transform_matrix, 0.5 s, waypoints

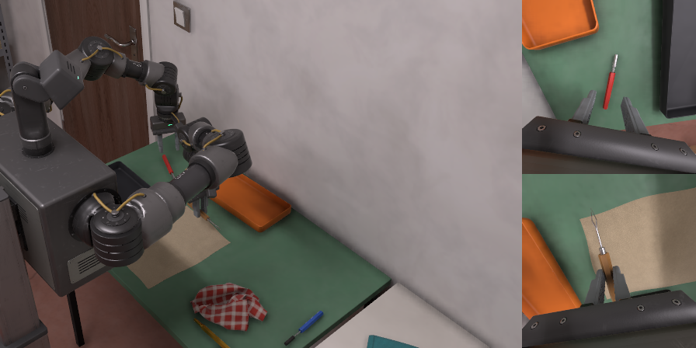R 519 20 861, 0 -1 -100, -100 5 0, 15. L 640 329 875, 0 0 -100, -91 42 0, 45. Base. Camera -439 -1146 2182, 57 55 -61, 72 -69 5
right matrix: -0.054 -0.999 0.000 0.519 -0.999 0.054 -0.006 0.020 0.006 -0.001 -1.000 0.861; gripper: 0.015
left matrix: -0.423 -0.906 -0.001 0.640 -0.906 0.423 0.001 0.329 -0.001 0.001 -1.000 0.875; gripper: 0.045
base: 0.000 0.000 0.000

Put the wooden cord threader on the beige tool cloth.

right matrix: -0.051 -0.999 0.000 0.510 -0.999 0.051 -0.002 0.043 0.002 0.000 -1.000 0.797; gripper: 0.000
left matrix: -0.423 -0.906 0.000 0.641 -0.906 0.423 0.001 0.330 -0.001 0.001 -1.000 0.875
